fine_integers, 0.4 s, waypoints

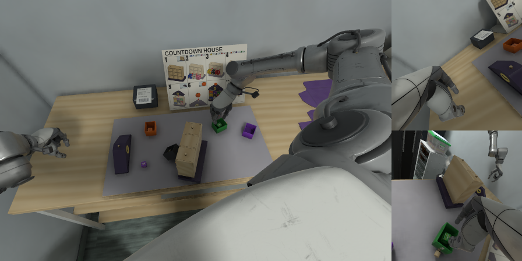R 494 -427 85, 0 0 -100, 1 100 0, 20, tips 14 25 134, 16 76 135, 7 47 74, -11 44 69. L 674 193 142, 0 0 -100, -91 42 0, 18, tips 15 -27 134, 16 -75 135, 7 -47 80, -11 -43 71. Base. Head -33 55. Camera 117 -41 757, 47 -31 -82, -55 -84 0
49434,-42714,8481,-158,-31385,60,2002,1439,2524,13421,1619,7573,13536,709,4719,7401,-1081,4391,6886,67352,19286,14202,-16945,26418,25,1779,1469,-2689,13390,1625,-7494,13539,694,-4682,8025,-1059,-4347,7102,0,0,0,-5818,9617

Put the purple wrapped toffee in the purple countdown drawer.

50001,-32885,19377,4569,-31023,-9,1936,1423,2536,13418,1629,7604,13538,713,4704,7778,-1082,4317,7124,67342,19328,14211,-16946,26419,10,1774,1499,-2673,13394,1607,-7486,13535,694,-4642,7971,-1061,-4334,7048,-3,4,-2,-5812,9617
